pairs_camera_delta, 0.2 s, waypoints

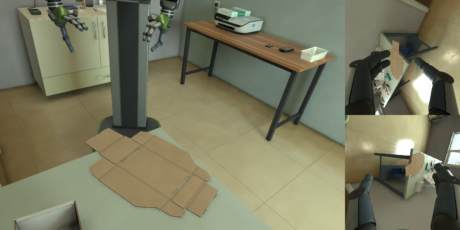R -408 -324 1038, 58 81 4, 60 -40 -69, 126, tips 0 -75 145, 12 74 147, -12 74 147. L -96 -313 1069, -49 85 -19, 30 36 88, 52, tips 0 35 145, 12 -34 147, -12 -34 147. Base. Camera 592, 9 -83 -56

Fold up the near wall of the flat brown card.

R: position x=-1 y=+0 z=+0 thumb thumb_x=+0 thumb_y=+0 thumb_z=+0 index index_x=+0 index_y=+1 index_z=+0 middle middle_x=+0 middle_y=+1 middle_z=+0 | L: position x=-1 y=-1 z=+0 grip=+1 thumb thumb_x=+0 thumb_y=+0 thumb_z=+0 index index_x=+0 index_y=+0 index_z=+0 middle middle_x=+0 middle_y=+0 middle_z=+0 | base forward=+2 left=+5 turn_left=-0.3
